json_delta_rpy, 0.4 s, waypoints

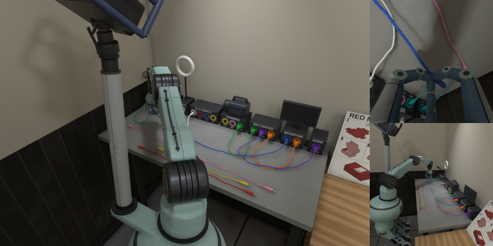R 461 521 90, 1 16 -99, -36 92 14, 0, tips 0 -5 130, 10 6 131, -7 3 130. Base. Camera -437 -279 786, 70 46 -54, 52 -85 -4

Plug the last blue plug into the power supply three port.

{"arm": {"position": {"x": 1.4, "y": -6.2, "z": 0.0}, "rotation": {"roll": 0.0, "pitch": 0.0, "yaw": -2.0}, "grip": 0.07, "thumb": {"thumb_x": 0.0, "thumb_y": 14.6, "thumb_z": -12.5}, "index": {"index_x": -20.7, "index_y": -13.0, "index_z": -20.4}, "middle": {"middle_x": 20.3, "middle_y": -10.7, "middle_z": -20.0}}, "base": {"forward": -0.1, "left": -0.4, "turn_left": 0.0}}
